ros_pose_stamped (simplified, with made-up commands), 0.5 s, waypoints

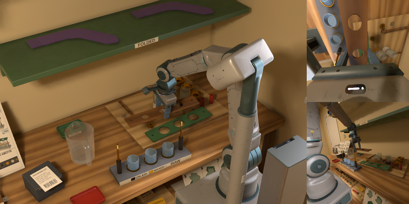R 455 90 196, 18 -1 -98, 98 -5 18, 58. Base. Camera -764 872 1328, 68 -41 -60, -53 -85 -1
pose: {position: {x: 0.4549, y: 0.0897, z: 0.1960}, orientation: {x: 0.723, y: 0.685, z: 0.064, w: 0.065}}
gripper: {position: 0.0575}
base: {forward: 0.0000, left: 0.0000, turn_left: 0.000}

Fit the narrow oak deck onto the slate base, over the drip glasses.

pose: {position: {x: 0.3779, y: 0.1951, z: 0.1958}, orientation: {x: 0.724, y: 0.687, z: 0.049, w: 0.047}}
gripper: {position: 0.0485}
